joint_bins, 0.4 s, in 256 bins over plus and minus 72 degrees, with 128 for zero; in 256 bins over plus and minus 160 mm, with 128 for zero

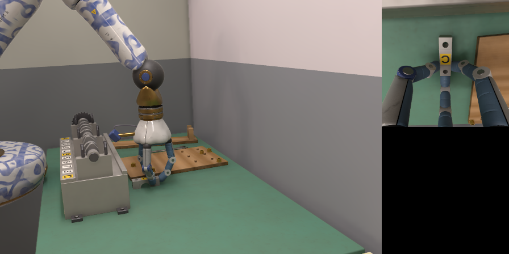R joints 9 36 -8 109 8 36 -80, 488 -116 23, 0 0 -100, 53 85 0, 17, tips 0 -17 147, 14 9 147, -13 7 146. Torso joints 458. Base. Camera 306 -1027 353, 29 93 -22, 95 -30 -4

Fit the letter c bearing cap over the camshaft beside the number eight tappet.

128 124 128 128 127 132 128 3 128 128 128 128 128 128 128 128 128 128 128 128 128
